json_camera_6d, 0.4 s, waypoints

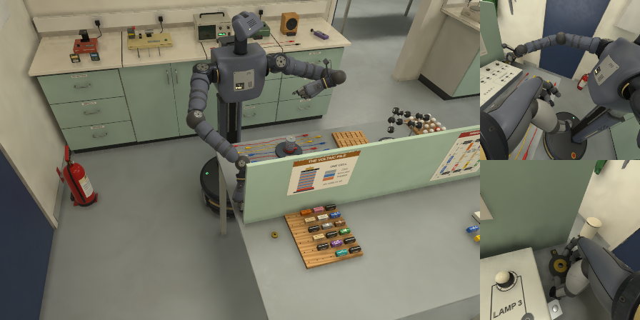R 46 233 1529, 35 79 50, -45 61 -65, 30, tips 16 15 108, 16 78 109, 7 44 69, -10 40 61, -21 40 55. L 320 -380 1747, -58 5 81, 69 -49 53, 38, tips 15 -10 124, 15 -83 126, 6 -44 74, -10 -41 66, -21 -39 60. Base. Camera 1238, 3 -71 -70
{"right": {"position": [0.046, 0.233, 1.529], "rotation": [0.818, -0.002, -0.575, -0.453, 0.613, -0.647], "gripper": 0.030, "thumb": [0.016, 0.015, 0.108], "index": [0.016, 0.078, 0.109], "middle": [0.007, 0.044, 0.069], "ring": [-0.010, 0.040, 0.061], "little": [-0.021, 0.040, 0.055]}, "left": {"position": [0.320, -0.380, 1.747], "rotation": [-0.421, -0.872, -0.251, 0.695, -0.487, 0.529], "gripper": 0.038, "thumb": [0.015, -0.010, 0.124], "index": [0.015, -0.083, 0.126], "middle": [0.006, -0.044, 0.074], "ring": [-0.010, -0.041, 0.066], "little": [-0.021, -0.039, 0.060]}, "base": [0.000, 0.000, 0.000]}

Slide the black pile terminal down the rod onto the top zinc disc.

{"right": {"position": [0.059, 0.175, 1.499], "rotation": [0.866, -0.080, -0.493, -0.329, 0.652, -0.683], "gripper": 0.016, "thumb": [0.016, 0.019, 0.107], "index": [0.016, 0.075, 0.108], "middle": [0.007, 0.044, 0.064], "ring": [-0.010, 0.040, 0.059], "little": [-0.021, 0.041, 0.053]}, "left": {"position": [0.319, -0.381, 1.747], "rotation": [-0.421, -0.872, -0.250, 0.695, -0.487, 0.530], "gripper": 0.039, "thumb": [0.015, -0.010, 0.124], "index": [0.015, -0.083, 0.126], "middle": [0.006, -0.044, 0.075], "ring": [-0.010, -0.041, 0.065], "little": [-0.021, -0.039, 0.059]}, "base": [0.000, 0.000, 0.000]}
